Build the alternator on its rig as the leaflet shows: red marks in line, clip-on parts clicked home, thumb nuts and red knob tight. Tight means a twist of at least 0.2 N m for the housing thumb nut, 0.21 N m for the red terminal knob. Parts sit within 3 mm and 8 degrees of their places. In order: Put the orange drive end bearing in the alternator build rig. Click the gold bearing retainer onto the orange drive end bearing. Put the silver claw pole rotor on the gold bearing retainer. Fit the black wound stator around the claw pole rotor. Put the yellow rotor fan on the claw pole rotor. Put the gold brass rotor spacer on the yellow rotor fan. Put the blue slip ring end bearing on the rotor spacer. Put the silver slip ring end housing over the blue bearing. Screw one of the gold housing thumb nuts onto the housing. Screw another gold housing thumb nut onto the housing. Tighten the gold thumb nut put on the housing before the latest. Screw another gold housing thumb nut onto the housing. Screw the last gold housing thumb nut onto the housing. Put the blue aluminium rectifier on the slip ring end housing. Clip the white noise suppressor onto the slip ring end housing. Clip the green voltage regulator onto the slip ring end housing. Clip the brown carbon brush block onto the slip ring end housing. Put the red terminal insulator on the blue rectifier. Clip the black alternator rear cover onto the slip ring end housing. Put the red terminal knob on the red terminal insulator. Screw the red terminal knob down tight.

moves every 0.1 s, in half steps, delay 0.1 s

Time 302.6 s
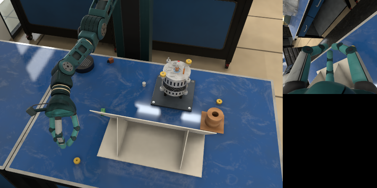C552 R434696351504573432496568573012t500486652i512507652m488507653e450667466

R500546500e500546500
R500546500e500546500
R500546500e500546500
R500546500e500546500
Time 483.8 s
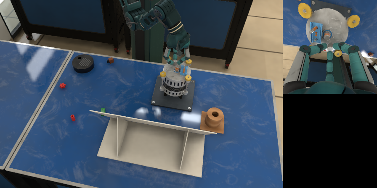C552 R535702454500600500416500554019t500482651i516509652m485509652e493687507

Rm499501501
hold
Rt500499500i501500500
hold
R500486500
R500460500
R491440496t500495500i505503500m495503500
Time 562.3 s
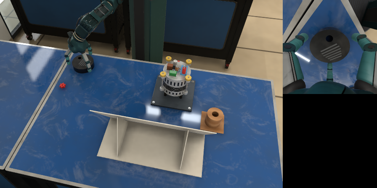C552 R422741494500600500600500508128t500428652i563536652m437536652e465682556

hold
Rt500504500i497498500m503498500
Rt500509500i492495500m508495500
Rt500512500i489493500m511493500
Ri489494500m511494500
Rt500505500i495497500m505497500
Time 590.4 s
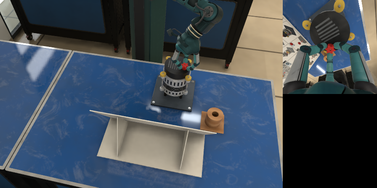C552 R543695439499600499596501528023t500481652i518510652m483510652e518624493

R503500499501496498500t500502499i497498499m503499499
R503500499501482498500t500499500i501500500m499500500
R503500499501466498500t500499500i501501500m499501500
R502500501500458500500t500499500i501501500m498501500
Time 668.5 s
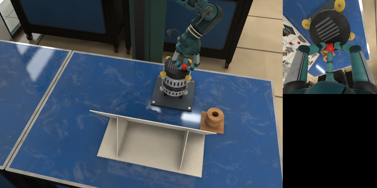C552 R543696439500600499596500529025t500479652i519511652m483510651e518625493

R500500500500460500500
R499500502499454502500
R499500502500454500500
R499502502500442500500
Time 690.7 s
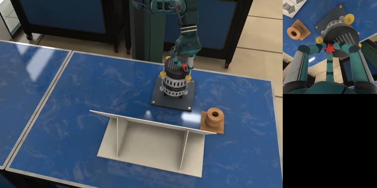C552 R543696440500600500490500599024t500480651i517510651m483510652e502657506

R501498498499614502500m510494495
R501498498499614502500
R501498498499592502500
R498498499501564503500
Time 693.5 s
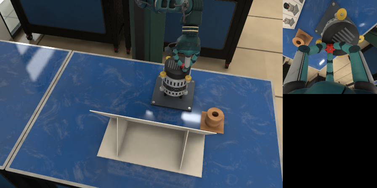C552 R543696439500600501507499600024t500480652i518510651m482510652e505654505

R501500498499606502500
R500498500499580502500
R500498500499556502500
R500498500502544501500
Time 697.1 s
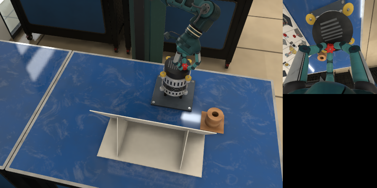C552 R543696439500600500589500546024t500481652i518511652m483510652e515637497

R502498501500534500500t500504499i494496498m505497498
Rt500501500i499499500m499500500
R502498501501496498500t500499500i500500499m498501501
R500500500501474498500t500499499i501500499m498501500
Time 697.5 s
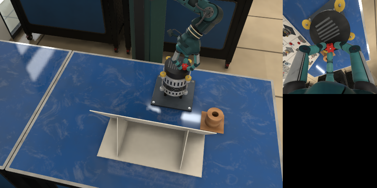C552 R543696439500600500596500530026t500479653i520511653m483510652e518623493

R499500502500460500500t500499499m498501500
R499500502499456502500
R499500502500454500500
R499502502500442500500
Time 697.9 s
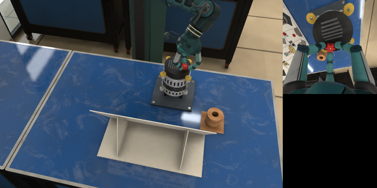C552 R543695439500600500584500555029t500478652i521512652m481511652e515636497

R500502500500416500500
R500502500500396500500m499500500
R497500501500386500500
R497500501498386499500t500503501i501501501m503498501
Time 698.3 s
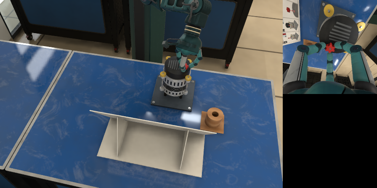C552 R544696439500600501534500594029t500478652i521512652m480511652e509650504

R497500501498386499500
R498500499500408500500t500504500m504498500
R498500499500452500500t500502499i496498499m503498498
R498500499501506498500t500504497i492495496m508495495
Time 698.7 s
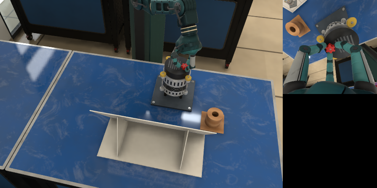C552 R543696439500600500468500595028t500480653i522513653m482511653e500658506

R497502501501564498500t500506496i489493494m512493493
R499500502502600501500t500505497i492495496m511494494
R500498500500614500500t500503499i496498499m508496497
R500498500499616502500t500505498i495497498m508495496
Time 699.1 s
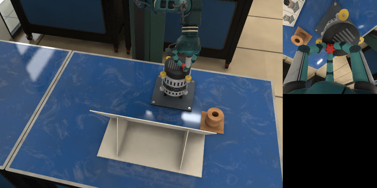C552 R543696439500600501512499599024t500480651i519511651m483510652e503656506

R500500500499614502500i496498498m506496497
R498498499499600502500m506496497
R497498501500574500500t500505498i495497498
R499498502500552500500m505496498
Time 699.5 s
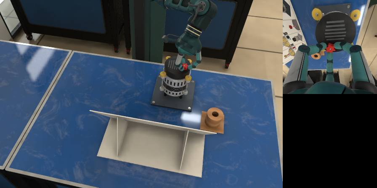C552 R543696439500600500577500564024t500480651i519511651m483510651e512643501

R500498500500542500500
R500500500502540501500t500506498i493496497m507495496
R500500500500540500500t500507497i491495496m509494495
R499498502500528500500m509494496
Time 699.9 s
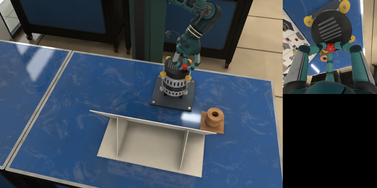C552 R543696439500600500592500540024t500480651i520511651m483510652e516631495

Ri490494496m507495496
Rm507495496
Ri491494496m507494496
Rt500506498i492495497m507495497
Rt500502499i497498499m503498499
R502500501500498500500t500499500i501500500m500500499
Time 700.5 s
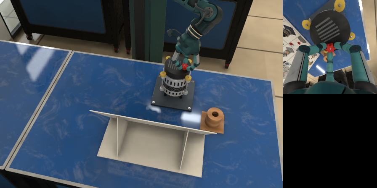C552 R543696439500600500596500529024t500480651i519511652m483510651e518624493

R502500501500484500500t500499500i501501500m499500500
R502500501500466500500
R499500502500458500500
R499500502500454500500
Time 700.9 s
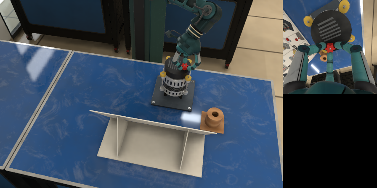C552 R543696439500600500592500540027t500478652i521512652m482510651e516631495

R499500502500452500500
R500502500500432500500
R500502500500406500500i498499499m501499499
R497500501500390500500
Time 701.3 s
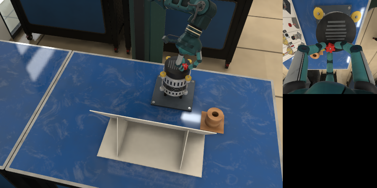C552 R544696439500600500562500578027t500479652i521512652m482510652e512644501

R497500501500386500500t500499501i501501501m500500501
R497500501500386500500t500501500i498499500m502499500
R498500499501390498500t500505498i494496497m507496497
R498500499499424497500t500508497i490494496m510494495
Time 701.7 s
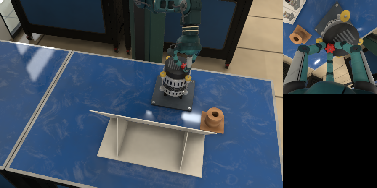C552 R543696439499600500485500599027t500479652i520511652m482510652e503656506

R498500499498472499500
R498500499500532500500
R498500499503582499500m510494495
R500500500500606500500
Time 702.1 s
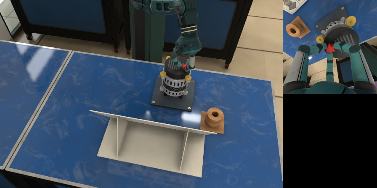C552 R543696439500600500480500598024t500481651i518510651m483510652e500658506

R500500500500614500500
R500500500500614500500
R500498500499612502500t500504498i494497497m507496497
R500498500499590502500t500505497i493496496m508495496
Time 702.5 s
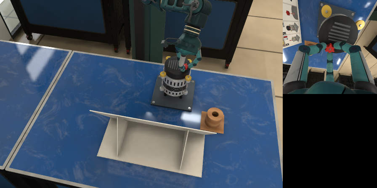C552 R543696439501600500558499582024t500480652i519511652m483510651e509649503

R498498499499564502500t500506497i492496496
R498498499500546500500
R500498500500542500500
R501498498500540500500
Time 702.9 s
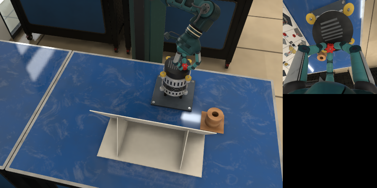C552 R543696439500600500588500548024t500480651i519511651m483510651e514637498

R500498500500536500500t500504499i494497498m506497498
R499498502t500501500i498499500m501500500
R501500503501502498500t500499500i499500500m498501501
R501500503501480498500m499501500
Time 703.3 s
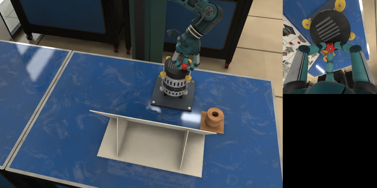C552 R543696439500600500595500530025t500479652i520512652m483510651e518625493

R499500502500462500500
R499502502500454500500
R500500500500454500500
R500500500500446500500i499499499
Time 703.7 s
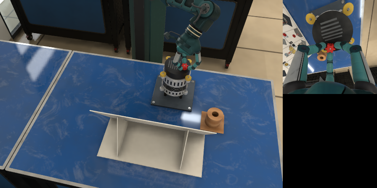C552 R543696439500600500584500554027t500478652i520512652m482510652e515637497

R500500500500422500500
R499500502500398500500t500501499
R497500501500388500500t500502499
R497500501498386499500t500498501i502501501m502499501
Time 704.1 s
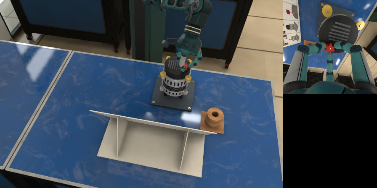C552 R543696439500600501538499593027t500479651i520511651m482510652e509649503

R498500499498386499500t500499501i499499500m501499500
R498500499498400499500t500503499i495497498m506497497
R498500499500442500500t500507497i490494496m510494495
R498500499500494500500
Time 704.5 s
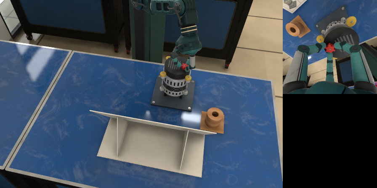C552 R544696439500600500465500594025t500479651i519511651m483510652e500658506

R498500499500554500500
R498500499500594500500
R500500500500612500500i493496497
R501500498500616500500
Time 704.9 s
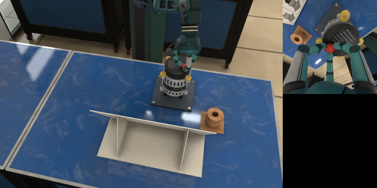C552 R543696439500600500507500600024t500480651i518510651m483510652e503656506

R499500497502616501500
R499500497499606502500i494497497m507496496
R498500499499580502500t500504499i493496497
R500498500500554500500t500502499i494497497m505497497
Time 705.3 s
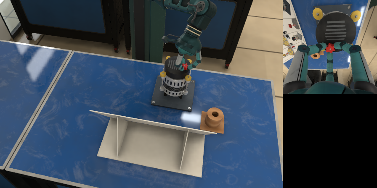C552 R543696439500600500576500565024t500480651i519511651m484509651e512644501

R500498500502542501500t500503499i493496497m506497497
R498498499500540500500t500505498i492495496m507496497
R498500499500542500500i491495496
R499500502500532500500
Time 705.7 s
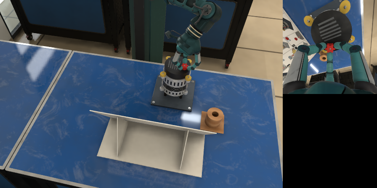C552 R543696439500600500591500542025t500479651i519511651m483510651e516633496

R499498502
hold
hold
hold
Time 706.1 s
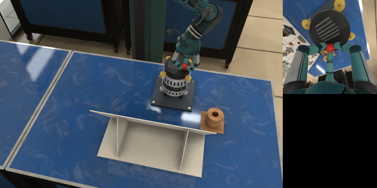C552 R543696439500600500596500529024t500480651i519511651m484509651e518624493

Rt500502499i496498498m503498498
R499500502500496500500t500499500i501500500m499500500
R500500500500482500500
R500500500500466500500
R499500502500456500500
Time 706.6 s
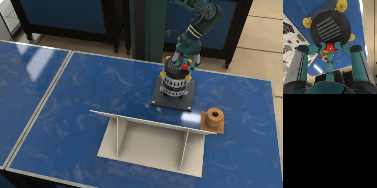C552 R543696439500600500593500537027t500478651i520512652m483510651e517628494

R499500502500454500500
R499500502500450500500
R500502500500426500500m501499500
R499502502500402500500
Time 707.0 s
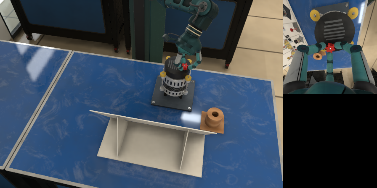C552 R543696439500600500577500563027t500478651i520512652m482510651e513641500

R497500501500388500500t500501500
R497500501500386500500t500499501m500500501
R498500499500386500500t500502500i496498499m504498499
R498500499500394500500t500505498i492495497m509495496
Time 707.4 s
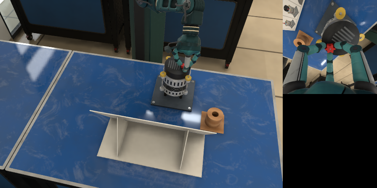C552 R543696439500600500512500599028t500478652i520512652m482510652e505655506

R498500499499434497500t500506497i491495496m510494495
R498500499499482497500
R498500499501542498500
R498500499502588501500
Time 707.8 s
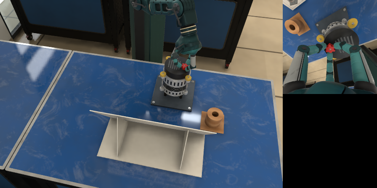C552 R543696439500600500467500594024t500480651i518511651m483510652e500659507

R500500500502610501500
R501498498500616500500t500502500i496498499m506496497
R499498497499616502500t500504499i495497498m507496497
R499498497499610502500t500503499i496498498m505497497
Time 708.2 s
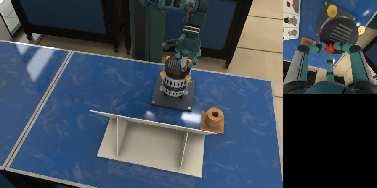C552 R543696440501600501534499594024t500479651i518510651m483510652e507652504

R498498499499586502500i494497498m507496497
R500500500499558502500t500504498i493496497m507495496
R500500500500544500500t500505498i492495496m508495496
R500500500501540498500
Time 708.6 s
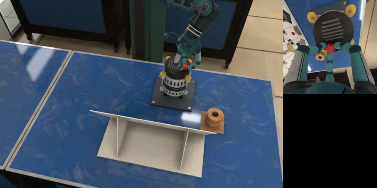C552 R543696439500600499583500556024t500480651i519511651m483510651e514639499

R498500499503540499500
R497498501502534501500t500503499i495497498m504497498
Rt500501500i499499500m500500501
R499498502500496500500t500499500i499500500m499500500
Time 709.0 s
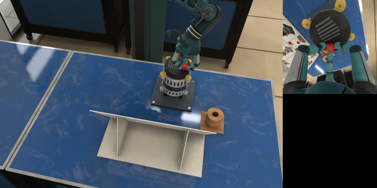C552 R543696439500600500595500531024t500479651i519511651m484509651e517626493

R500500500500474500500
R500502500500460500500i499500499
R500500500500454500500
R499500502500454500500t500501500
